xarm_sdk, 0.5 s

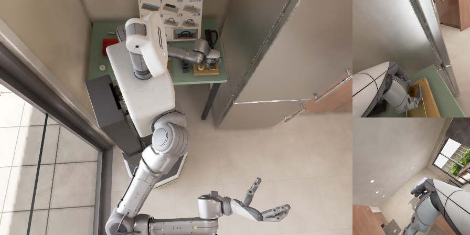R 312 -532 469, 96 24 14, 18 -91 37, 104, tips 9 -10 133, 25 112 135, 7 113 135, -11 113 131. L 558 256 58, 0 2 -100, -99 12 0, 18, tips 15 -27 134, 16 -75 135, 7 -47 79, -11 -44 71. Base. Camera -22 -415 1263, 16 32 -93, 92 -39 2
right.set_servo_cartesian([312.2, -531.6, 469.4, 69.9, -66.9, 122.7])
right.set_gripper_position(850)
right.move_thumb(8.8, -9.9, 133.1)
right.move_index(24.9, 112.2, 134.9)
right.move_middle(6.5, 112.7, 135.3)
right.move_ring(-11.4, 113.1, 131.3)
left.set_servo_cartesian([558.4, 256.4, 57.6, 179.8, 1.1, -97.1])
left.set_gripper_position(145)
left.move_thumb(14.7, -26.8, 133.9)
left.move_index(16.2, -74.9, 135.3)
left.move_middle(7.1, -46.6, 79.1)
left.move_ring(-10.8, -43.6, 70.9)
base.move(0.0, 0.0, 0.0)

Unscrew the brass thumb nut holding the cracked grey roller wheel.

right.set_servo_cartesian([312.5, -530.8, 469.7, 69.9, -66.8, 122.6])
left.set_servo_cartesian([558.7, 259.2, 58.6, 179.6, -0.2, -161.1])
left.move_thumb(14.6, -27.5, 133.9)
left.move_index(16.1, -74.2, 135.3)
left.move_middle(7.1, -47.4, 80.5)
left.move_ring(-10.8, -43.7, 71.4)
base.move(-0.1, 0.1, 0.0)
